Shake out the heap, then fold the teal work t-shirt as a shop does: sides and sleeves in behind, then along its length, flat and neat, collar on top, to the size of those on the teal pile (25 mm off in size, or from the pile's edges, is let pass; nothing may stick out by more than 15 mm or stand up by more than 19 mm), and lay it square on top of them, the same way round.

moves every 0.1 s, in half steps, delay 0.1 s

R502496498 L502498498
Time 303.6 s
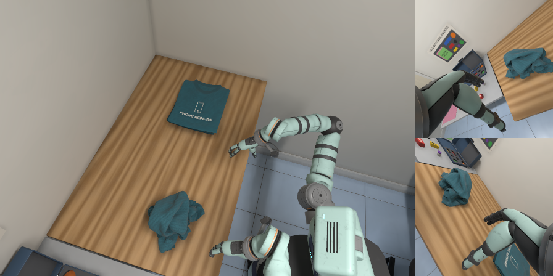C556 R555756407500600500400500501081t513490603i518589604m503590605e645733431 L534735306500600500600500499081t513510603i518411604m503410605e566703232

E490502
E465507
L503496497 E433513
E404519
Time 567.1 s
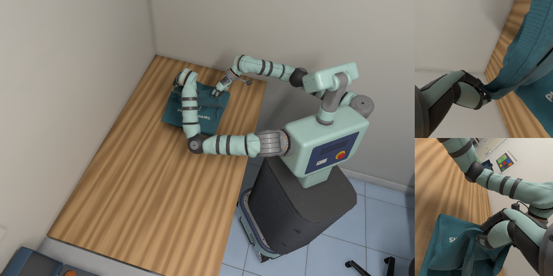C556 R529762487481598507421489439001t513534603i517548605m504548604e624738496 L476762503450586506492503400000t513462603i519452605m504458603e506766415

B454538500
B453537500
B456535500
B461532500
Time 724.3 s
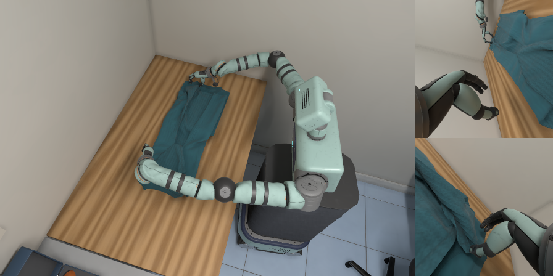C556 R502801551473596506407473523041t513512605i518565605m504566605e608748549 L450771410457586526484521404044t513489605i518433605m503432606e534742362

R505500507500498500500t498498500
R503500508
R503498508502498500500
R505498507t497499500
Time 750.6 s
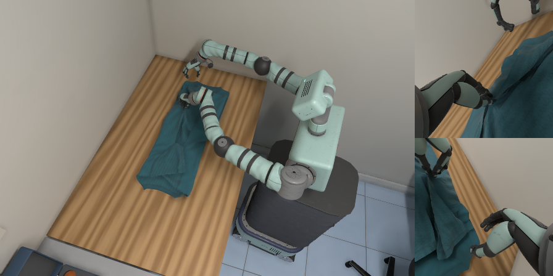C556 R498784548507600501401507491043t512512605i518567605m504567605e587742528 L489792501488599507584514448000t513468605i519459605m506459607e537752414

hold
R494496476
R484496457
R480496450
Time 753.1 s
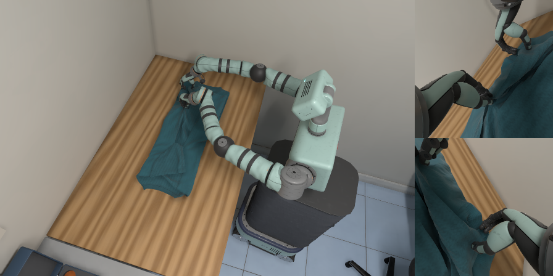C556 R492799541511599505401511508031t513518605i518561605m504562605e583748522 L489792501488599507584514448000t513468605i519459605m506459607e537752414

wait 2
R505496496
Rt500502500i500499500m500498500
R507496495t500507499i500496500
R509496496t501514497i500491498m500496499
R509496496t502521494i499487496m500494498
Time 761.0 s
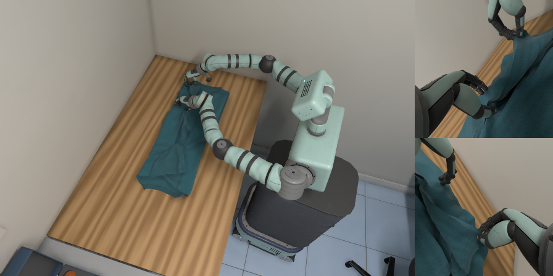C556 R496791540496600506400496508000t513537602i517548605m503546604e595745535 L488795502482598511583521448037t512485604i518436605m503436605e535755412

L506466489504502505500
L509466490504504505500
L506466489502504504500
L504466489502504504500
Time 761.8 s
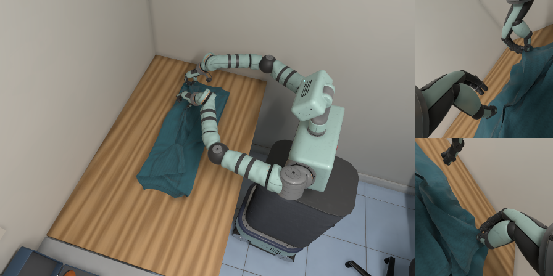C556 R496791540496600506400496508000t513537602i517548605m503546604e595745535 L489783499477596515580528446037t512485604i518436605m503436605e530752405

L503496497500502500500
hold
hold
R498488494500500504500
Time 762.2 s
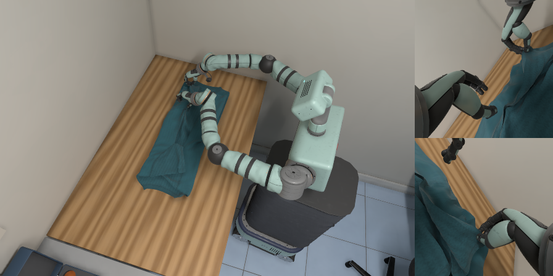C556 R496791540496600506400496508000t513537602i517548605m503546604e595745535 L489783499477596515579528445037t512485604i518436605m503436605e530752405

R492482492501500508500 L501496497
R491480493501500508500
R491480493501500508500
R490480491501500508500
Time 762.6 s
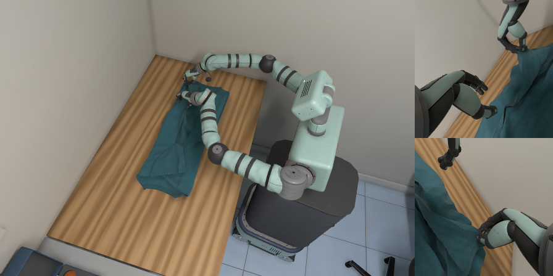C556 R493788539490599507401490508000t513537602i517548605m503546604e595745535 L489783499477596515579528445037t512485604i518436605m503436605e530752405

R490480491500500509500
R491482493500500509500
R491482493502500510500
R491480493502500510500
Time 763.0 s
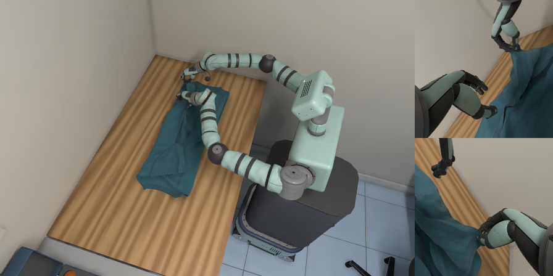C556 R490784538483598507402483508000t513537602i517548605m503546604e594744535 L489783499477596515579528445037t512485604i518436605m503436605e530752405

R491480493501500508500
R490482491501500508500
R491482493501500508500
R495486493
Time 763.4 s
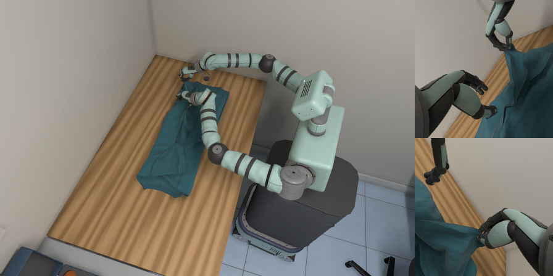C556 R487781537477597508403477508000t513537602i517548605m503546604e594744535 L489783499477596515579528445037t512485604i518436605m503436605e530752405

hold
R503496497
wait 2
R495494498500500504500
R487490501500502509500
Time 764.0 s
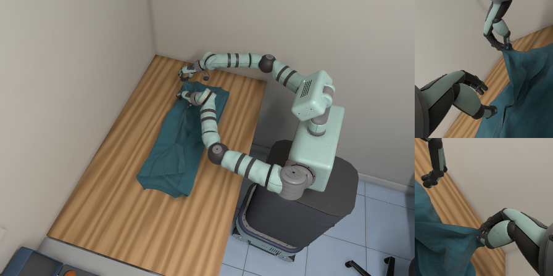C556 R487781537477597508403476508000t513537602i517548605m503546604e594744534 L489783499477596515579528445037t512485604i518436605m503436605e530752405

R484490503502502510500e486500487
R483490501503502512500
R483488501501502513500
R485490500500500511500
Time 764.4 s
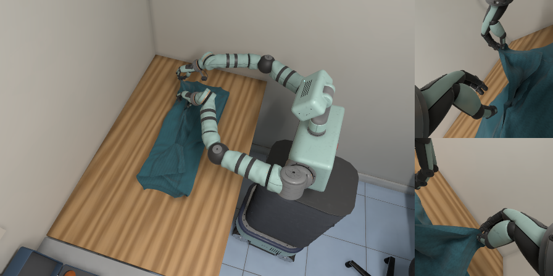C556 R482779538469595509406468509000t513537602i517548605m503546604e592744533 L489783499477596515579528445037t512485604i518436605m503436605e530752405

R484490503502500510500
R484490503502502510500
R485488500500502511500
R485488500501502513500
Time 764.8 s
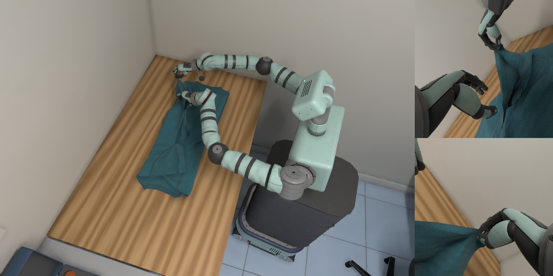C556 R478777539462592509408461509000t513537602i517548605m503546604e590745530 L489783499477596515579527445037t512485604i518436605m503436605e530752405

R485490500503502512500
R485490500502502510500
R485490500502502510500
R486490502502500510500
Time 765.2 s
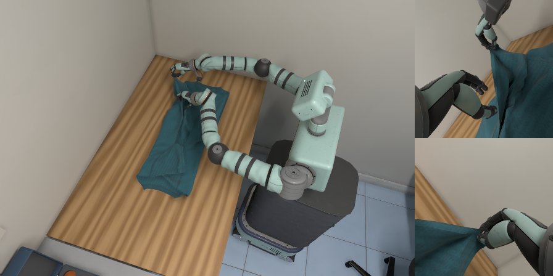C556 R473776540455588511412454510000t513537602i517548605m503546604e587747528 L489783499477596515579528445037t512485604i518436605m503436605e530752405

R493492499501500506500
hold
Ri500487495
hold
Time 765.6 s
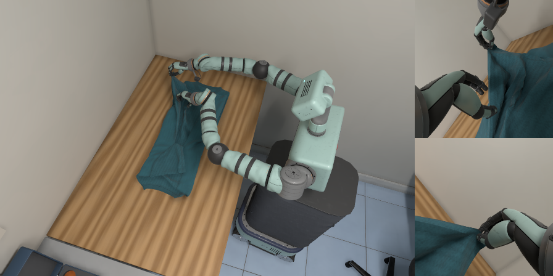C556 R471775541452587511414451510000t513537602i517548605m503546604e586747527 L489783499477596515579528445037t512485604i518436605m503436605e530752405

hold
hold
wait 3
R506494493 L503494497
Re496504502 Le497500503
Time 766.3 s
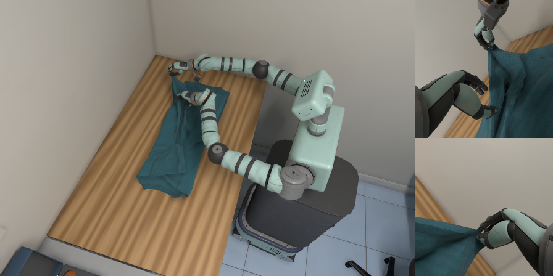C556 R471775541452587511414451510000t514537602i519547605m503546604e586747527 L489783499477596515579527445037t512485604i518436605m503436605e530751405

R505494496e497510508 L503494497e493506503
R504494498e497516512 Le488516503
R503492497e498520516 L501494497e486520504
Re497522519 Le485522505
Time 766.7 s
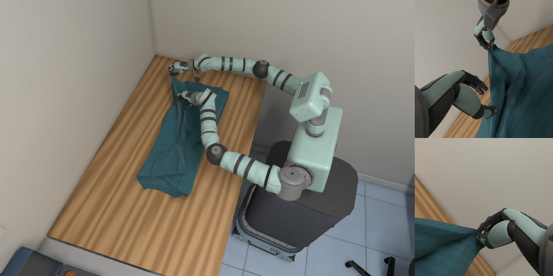C556 R471775541452587511414451510000t514537602i519547605m503546604e587750530 L489783499477596515579527445037t512485604i518436605m503436605e528754405

Re496526521 L503492497e480526504
Re495528519 Le479530507
Re493530518 Le482530508
Re492528517 L501494497e482528508
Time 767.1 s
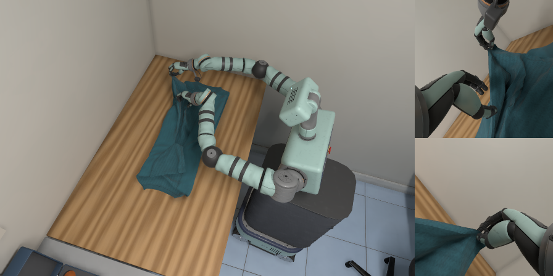C556 R471775541452587511414451510000t514537602i519547605m503546604e587755536 L489783499477596515579527445037t512485604i518436605m503436605e523760405

R505494496e491528515 Le482528508
Re490528511 L503496497e484526509
R503496497e490524507 Le488522507
Re489520505 L503498497e491520508
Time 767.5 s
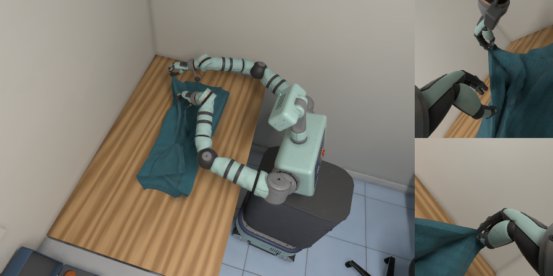C556 R471775541452587511414451510000t514537602i519547605m503546604e586760539 L489783499477596515579527445037t512485604i518436605m503436605e520765406

R502498495 Le494514507
L501498497
hold
hold
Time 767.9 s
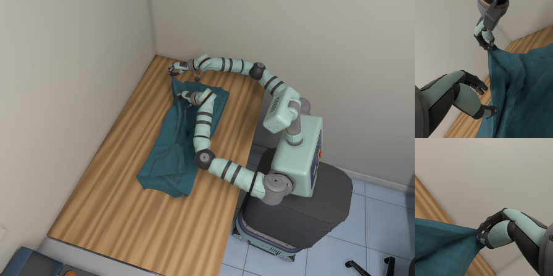C556 R471775540451587511414450510000t514537602i519547605m503546604e586762540 L489783499477596516579528445037t512485604i518436605m503436605e518767407

hold
hold
hold
R495502498501500502500
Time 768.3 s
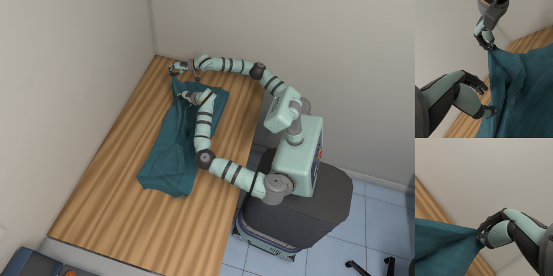C556 R471775540451587511414450510000t514537602i519547605m503546604e586762540 L489783499477596516579528445037t512485604i518436605m503436605e518767407

R488506498502502504500
R486508497500502504500
R486508497500500504500
R484508498502500504500
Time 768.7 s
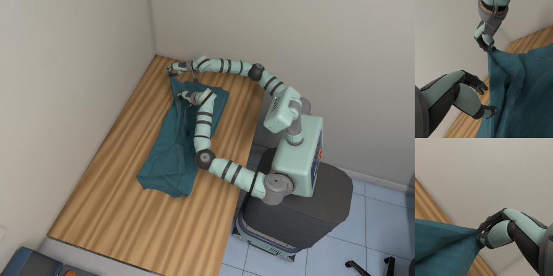C556 R468777541449586512415448511000t514537602i519547605m503546604e583764538 L489783499477596515579528445037t512485604i518436605m503436605e518767407

R484508498502502504500
R486508497501502506500
R488508497
R487506499502502504500
